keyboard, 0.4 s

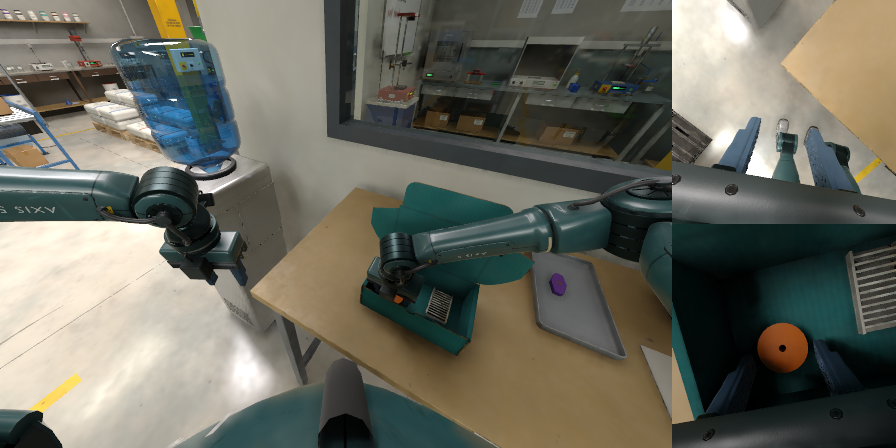R 141 495 316, 15 96 23, 85 -1 -53, 63. L -213 363 267, 0 99 14, 100 1 -3, 50. Base. Head 2 40. Camera 525, 0 64 77, 100 0 0

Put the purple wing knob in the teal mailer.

R> d12 r77 s4 x8
